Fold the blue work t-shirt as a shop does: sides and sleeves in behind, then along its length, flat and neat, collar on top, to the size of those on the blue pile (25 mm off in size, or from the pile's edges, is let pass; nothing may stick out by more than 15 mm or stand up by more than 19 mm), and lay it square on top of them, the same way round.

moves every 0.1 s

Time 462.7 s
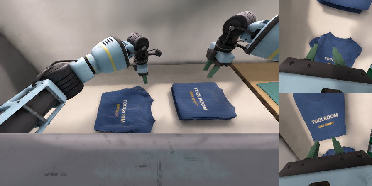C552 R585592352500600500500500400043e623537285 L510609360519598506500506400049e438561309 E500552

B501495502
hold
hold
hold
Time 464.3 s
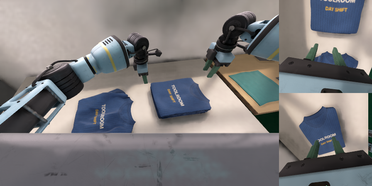C552 R586591352500600500500500400043e625537285 L511609360520598506500506400049e439561309 E500552

hold
hold
hold
hold
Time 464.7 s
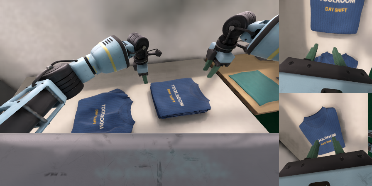C552 R585592352500600500500500400043e624537286 L511609360519598506500506400049e438561309 E500552

L483512505497499500500
L467523510495499500500
L459529512497498501500
L460527512500498501497
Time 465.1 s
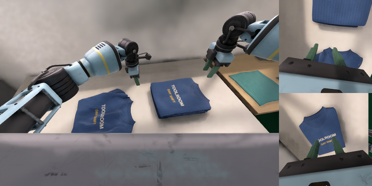C552 R585592352500600500500500400043e624537285 L499617363519598502502501400049e433565308 E500552

L460527511501499502500
L461528512501499502500
L461528512501499502500
L460528512501499502500
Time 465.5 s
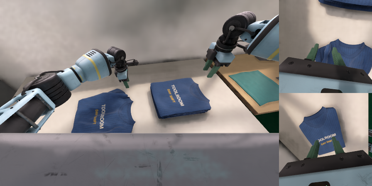C552 R585592352500600500500500400043e624537285 L480631369516599503503503400046e425569306 E500552

L460527512502498502500
L463527511502498502500
L476524508
L490522505
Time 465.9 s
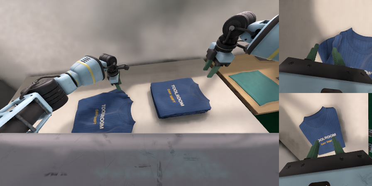C552 R585592352500600500500500400043e624537285 L468641373514599505505505400046e421573304 E500552

L498520503
L498518503
L499512502
hold
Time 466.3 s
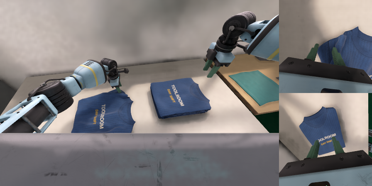C552 R585592352500600500500500400043e624537285 L467648374514599505505505400046e425576304 E500552

L500500500
hold
L499501500
L498505500
L496510499
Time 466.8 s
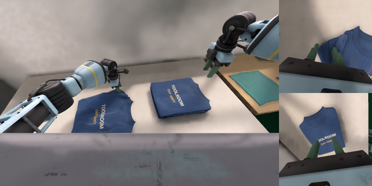C552 R585592352500600500500500400043e624537285 L466650374514599505505505400046e425576304 E500552

L495513498
L495513499500500501500
L497510499
L499507499
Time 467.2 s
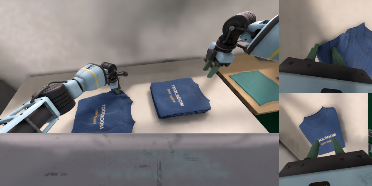C552 R585592352500600500500500400043e624537285 L464654374513599505505505400046e426578303 E500552

L499505500500500500497
L500505500
L500505500
hold
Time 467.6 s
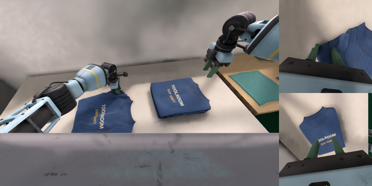C552 R585592353500600500500500400043e624537286 L464655374513599505505504400043e428578303 E500552

hold
hold
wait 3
L499503500
L499503500501500500491
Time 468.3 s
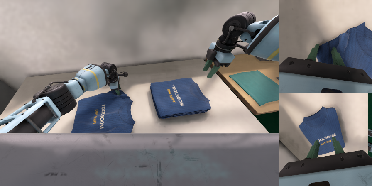C552 R585592352500600500500500400043e624537286 L464655374513599505505504400043e427578303 E500552

L499503500
L499502500500500500495
L499502501500500500503
L499503501501500500492
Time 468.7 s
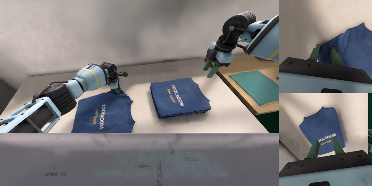C552 R585592352500600500500500400043e624537286 L464655374513599505505504400036e427578303 E500552

L500503500501500500490
L499502500500500500490
L499502500500500500503
L499503501500500500495
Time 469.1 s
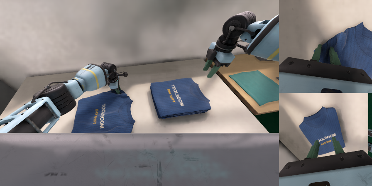C552 R585592352500600500500500400043e624537286 L464655374513599505505504400030e427578303 E500552

hold
hold
hold
L500503500501500500491
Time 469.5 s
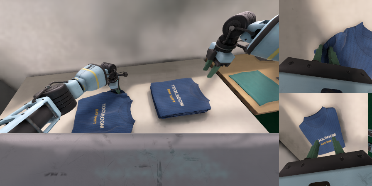C552 R585592352500600500500500400043e624537286 L464655374513599505505504400021e428578303 E500552

hold
L499502500500500500503
hold
L500503500500500500495
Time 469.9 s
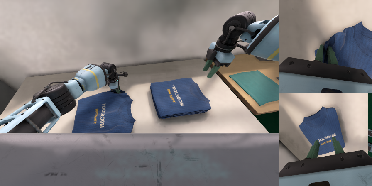C552 R585592352500600500500500400043e624537286 L464655374513599505505504400015e427578303 E500552

hold
hold
hold
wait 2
L499503500500500500495
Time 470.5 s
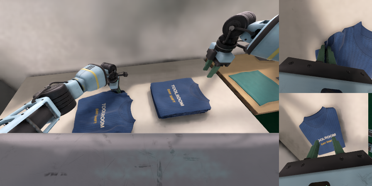C552 R585592352500600500500500400043e624537286 L464655374513599505505504400007e427578303 E500552

hold
hold
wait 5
L497493499502506500500
L495482497503512499500
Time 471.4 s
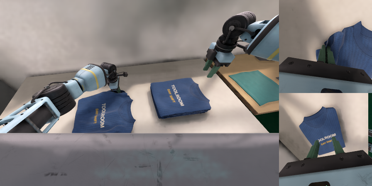C552 R585592352500600500500500400043e624537285 L464654374513599506501505400004e425578303 E500552

L493476496503515499500
L494475496503516499500
L495477496503516500500
L495477496503515500500
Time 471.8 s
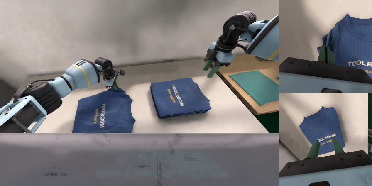C552 R585591352500600500500500400043e624537285 L462645372515599507482510402004e415574302 E500552

L494480496503516500500
L493484496502517501500
L493486496501517502500
L494486497501517502500
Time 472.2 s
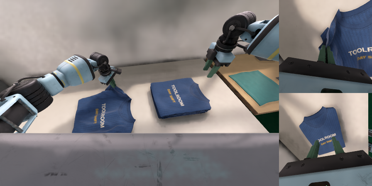C552 R585591352500600500500500400043e624537285 L459636370516599507456513411004e409571301 E500552

L494487497502517502500
L494486496502517502500
L493486496501518502500
L493486496501518502500
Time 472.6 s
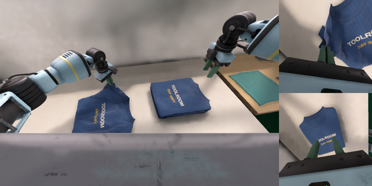C552 R585591352500600500500500400043e624537285 L456629369514599505434513426003e406568301 E500552

L494486496501517502500
L494485497501517502500
L493486496501517502500
L493487496501517501500
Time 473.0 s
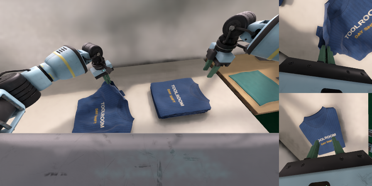C552 R585592352500600500500500400043e624537285 L453623367512599504417512446003e403564301 E500552

L493486496501517501500
L494485496501518501500
L494486496501518501500
L493487497501517501500
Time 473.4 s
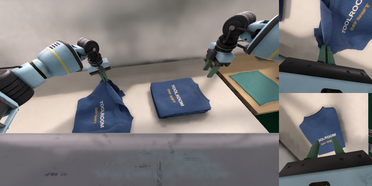C552 R585592352500600500500500400043e624537285 L450617366511599502405511470003e400561300 E500552

L492489497501517501500
L492491497501518502500
L492492498502518502500
L492492498502518501500
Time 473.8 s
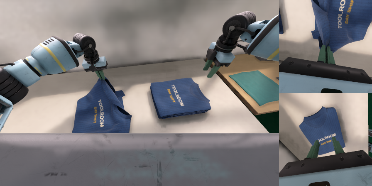C552 R585592352500600500500500400043e624537285 L447613365509600501401509496003e397558300 E500552

L491492497501518501500
L491492497501518501500
L491492498502518501500
L492492498502519501500
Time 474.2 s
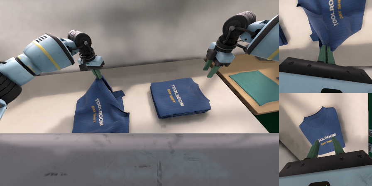C552 R585592352500600500500500400043e624537285 L443609363508600501403507523003e394556298 E500552

L492492497501519501500
L492492497501518501500
L491492497501518501500
L491492497501518501500
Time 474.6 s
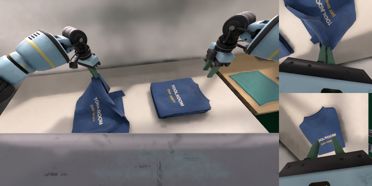C552 R585592352500600500500500400043e624537285 L439606362507600501413505549003e392554297 E500552

L492492498501518501500
L492492498501518502500
L491492497501518502500
L491493497500518501500
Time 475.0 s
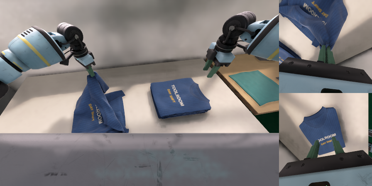C552 R585592352500600500500500400043e624537285 L436603361505600501427503568003e390552296 E500552

L492492498500518501500
L492492498501518501500
L491492497501519501500
L491492497500519501500
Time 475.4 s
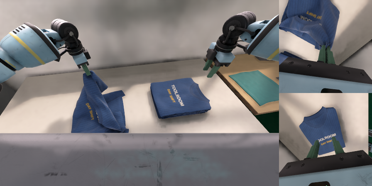C552 R585592352500600500500500400043e624537285 L431599360503600501451501587003e387550295 E500552

L492492498500518501500
L492492498500518501500
L491492497500518501500
L491492497500518501500
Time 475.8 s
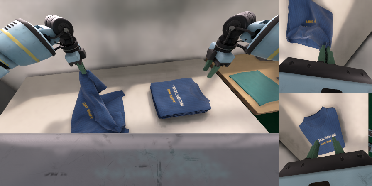C552 R585592352500600500500500400043e624537285 L428595359502600500477500597003e386548293 E500552

L492492497500518501500
L492493498500517501500
L495495499500511501500
hold
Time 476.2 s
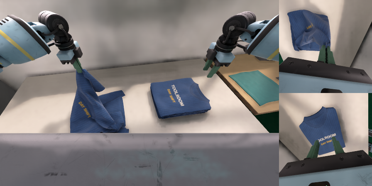C552 R585592352500600500500500400043e624537285 L425592358500600500499500600003e384547292 E500552

hold
hold
hold
hold
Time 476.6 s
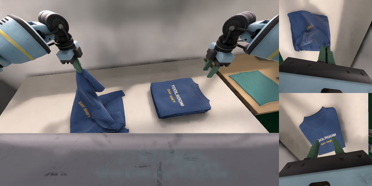C552 R585592352500600500500500400043e624537285 L425592358500600500499500600003e384547292 E500552

hold
B500501500
B500504501
B499508502
B499512503
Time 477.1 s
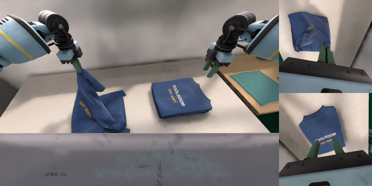C552 R585592352500600500500500400043e624537285 L425592358500600500499500600003e385547292 E500552

B498516504
B498520504
B498523505
B498525506
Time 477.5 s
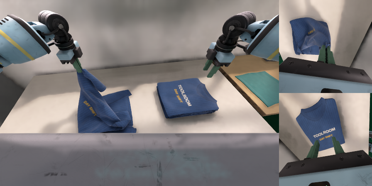C552 R585592352500600500500500400043e625537285 L425592358500600500499500600003e386547293 E500552

B497528507
B497531507
B497534507
B497535508
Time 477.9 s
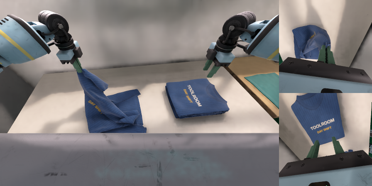C552 R585592352500600500500500400043e626537285 L425592358500600500499500600003e386547293 E500552

B497537509
B496538509
B496538509
B496538509
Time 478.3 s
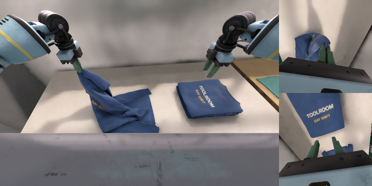C552 R585592352500600500500500400043e626537285 L425592358500600500499500600003e387547293 E500552

B496538508
B497538508
B497537508
B497535509
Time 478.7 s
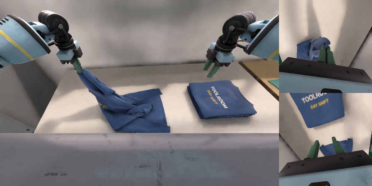C552 R585592352500600500500500400043e626537285 L425592358500600500499500600003e387547293 E500552

L500500500 B497533508
B497531507
B497529506
B497526506
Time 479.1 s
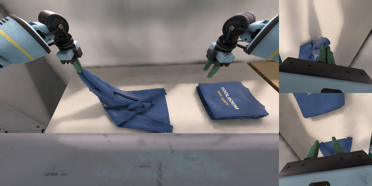C552 R585592352500600500500500400043e626537285 L425592358500600500499500600003e386547293 E500552

B498523506
B498520505
B499516503
B499512502
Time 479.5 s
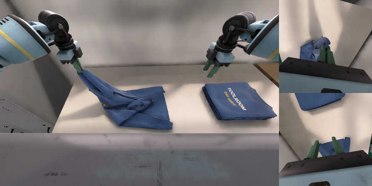C552 R586591352500600500500500400043e625537285 L425592358500600500499500600003e385547293 E500552

B499508502
B499505502
hold
hold
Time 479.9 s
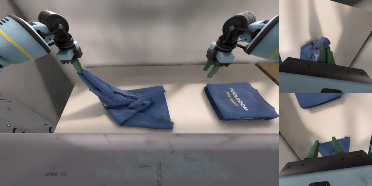C552 R585592352500600500500500400043e624537286 L425592358500600500499500600003e384547292 E500552

hold
hold
hold
hold
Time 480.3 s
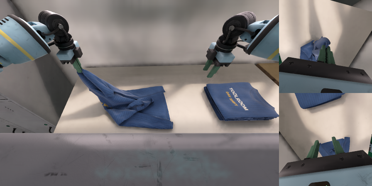C552 R585592352500600500500500400043e624537285 L425592358500600500499500600003e384547292 E500552

R490513506
R480526513
R475532516
R475530516501500500497
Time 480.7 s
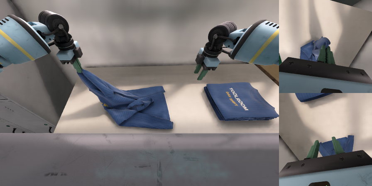C552 R577602358500600499500499400043e618540291 L425593358500600500499500600003e384547292 E500552

R475530515
R476531515
R476531515
R476531515
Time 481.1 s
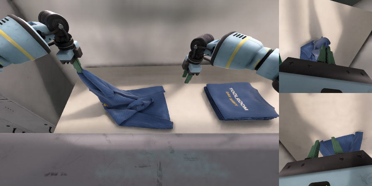C552 R567616364500600500500500400040e608547298 L425592358500600500499500600003e384547292 E500552

R475530516
R475530515
R476530515
R477531515
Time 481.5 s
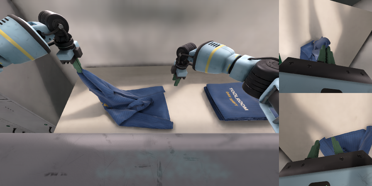C552 R556629371500600500500500400040e595554305 L425592358500600500499500600003e384547292 E500552

R482529512
R487527509
R491526507
R490527507
